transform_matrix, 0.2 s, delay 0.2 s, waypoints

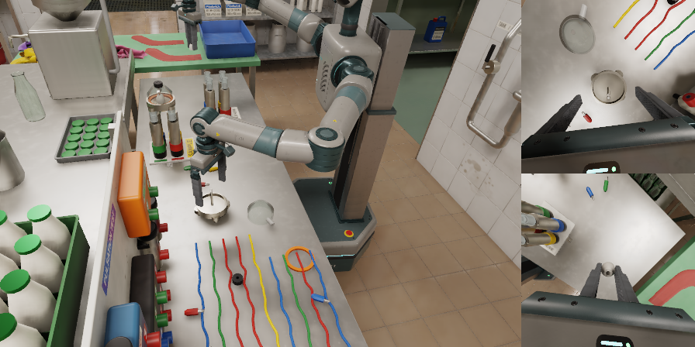R 693 -403 259, 0 0 -100, 62 -78 0, 31. L 591 491 103, 0 0 -100, 52 85 0, 128. Base. Camera 531 1359 888, -9 -77 -64, -100 9 4
right matrix: 0.784 0.621 0.000 0.693 0.621 -0.784 0.000 -0.403 0.000 -0.001 -1.000 0.259; gripper: 0.031
left matrix: -0.855 0.519 -0.005 0.591 0.519 0.855 -0.001 0.491 0.004 -0.003 -1.000 0.103; gripper: 0.128
base: 0.000 0.000 0.000

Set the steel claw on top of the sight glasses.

right matrix: 0.784 0.621 0.001 0.693 0.621 -0.784 0.001 -0.403 0.001 0.000 -1.000 0.259; gripper: 0.026
left matrix: -0.851 0.525 -0.002 0.591 0.525 0.851 0.000 0.491 0.002 -0.001 -1.000 0.059
